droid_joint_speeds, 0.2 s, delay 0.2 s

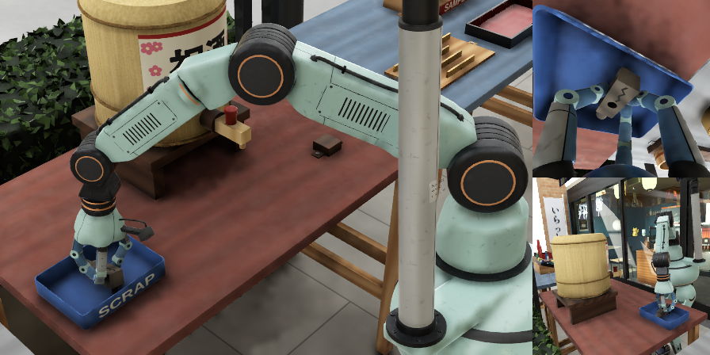R joints -43 57 68 0 46 -54, 440 460 41, -1 11 -99, -11 99 11, 20, tips 0 -27 147, 5 12 141, -6 13 141. Torso joints 278. Base. Camera -586 887 1048, 63 -50 -59, -63 -78 0

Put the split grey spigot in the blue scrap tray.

[0.00, 0.00, 0.00, 0.00, 0.00, 0.00, 0.56, 0.000, -0.095, 0.018, 0.109, 0.062, 0.026, -0.107, 0.062, 0.026, 0.000, 0.000, 0.000, 0.00]
